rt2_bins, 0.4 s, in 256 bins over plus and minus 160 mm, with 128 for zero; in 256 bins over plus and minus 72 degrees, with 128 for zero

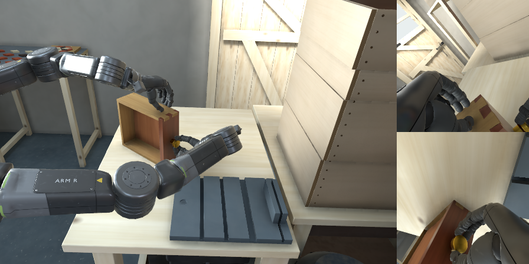R 595 -185 101, -16 99 0, -2 0 -100, 24, tips 16 27 124, 24 65 126, 6 67 126, -10 41 58, -22 41 52. L 593 -118 220, 34 -1 -94, -94 2 -34, 14, tips 15 -32 124, 21 -62 125, 4 -61 125, -13 -62 122, -28 -64 109. Base. Camera 96 -798 642, 59 61 -53, 73 -68 4

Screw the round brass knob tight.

0 127 128 128 142 55 123 179 128 126 128 128 131 128 128 130 128 128 128 128 128 128 128 128 128 128 128 128 128 204 128 128 128 128 128 128 128 128 128 128 128 128 128 128 128 128 128 128
